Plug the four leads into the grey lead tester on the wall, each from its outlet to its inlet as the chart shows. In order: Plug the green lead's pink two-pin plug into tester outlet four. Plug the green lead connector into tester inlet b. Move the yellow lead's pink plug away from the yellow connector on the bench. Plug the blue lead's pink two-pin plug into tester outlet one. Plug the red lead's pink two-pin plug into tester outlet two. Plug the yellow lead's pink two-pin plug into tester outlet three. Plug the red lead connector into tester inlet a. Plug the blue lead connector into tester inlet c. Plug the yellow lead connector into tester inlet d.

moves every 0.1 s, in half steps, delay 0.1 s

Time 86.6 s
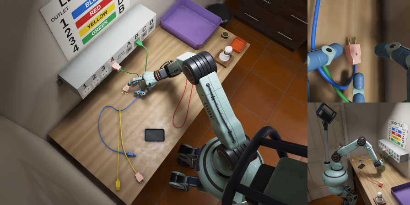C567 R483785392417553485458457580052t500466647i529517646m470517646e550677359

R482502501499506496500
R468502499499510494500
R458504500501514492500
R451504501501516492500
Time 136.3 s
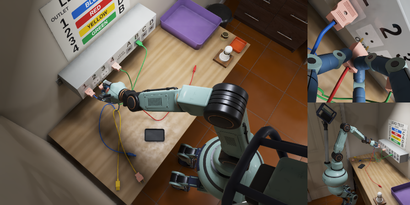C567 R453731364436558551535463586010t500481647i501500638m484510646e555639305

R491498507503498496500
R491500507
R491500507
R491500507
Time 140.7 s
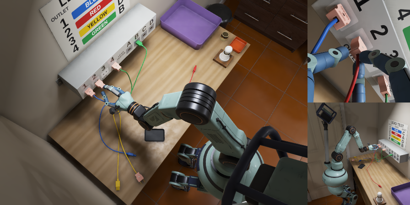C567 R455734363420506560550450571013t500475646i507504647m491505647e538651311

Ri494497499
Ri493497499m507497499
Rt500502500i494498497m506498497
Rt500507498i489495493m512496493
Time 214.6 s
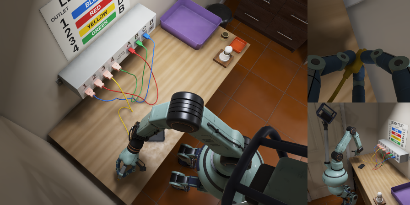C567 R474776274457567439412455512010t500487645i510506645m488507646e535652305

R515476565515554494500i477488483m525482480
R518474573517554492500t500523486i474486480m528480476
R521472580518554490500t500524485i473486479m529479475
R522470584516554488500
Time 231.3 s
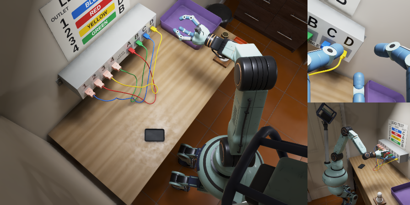C567 R539706434419513558558501581050t500467647i529517646m471517646e581641332

done
